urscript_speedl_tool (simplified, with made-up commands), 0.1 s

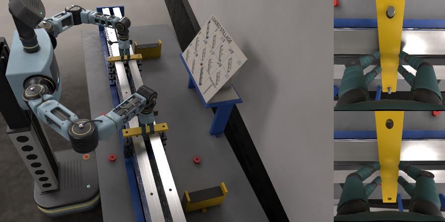R -20 994 787, 0 100 0, -27 0 96, 33, tips 19 -24 130, 19 25 130, -19 25 131, -19 -25 130. L -179 1022 1364, 0 100 0, -26 0 96, 33, tips 19 25 130, 19 -24 130, -19 -24 130, -19 25 130. Base. Camera 1265, 6 74 67, 100 -8 0

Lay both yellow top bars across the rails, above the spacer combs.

right: speedl(in_tool([0.002, -0.001, 0.022, 0.00, 0.00, 0.00]), a=5)
right: rq_move(213)
right: set_thumb([0.000, 0.000, 0.000])
right: set_index([0.000, 0.000, 0.000])
right: set_middle([0.000, 0.000, 0.000])
right: set_ring([0.000, 0.000, 0.000])
left: speedl(in_tool([0.000, 0.000, 0.000, 0.00, 0.00, 0.00]), a=5)
left: rq_move(213)
left: set_thumb([0.000, 0.000, 0.000])
left: set_index([0.000, 0.000, 0.000])
left: set_middle([0.000, 0.000, 0.000])
left: set_ring([0.000, 0.000, 0.000])
set_base([0.000, 0.000, 0.00])
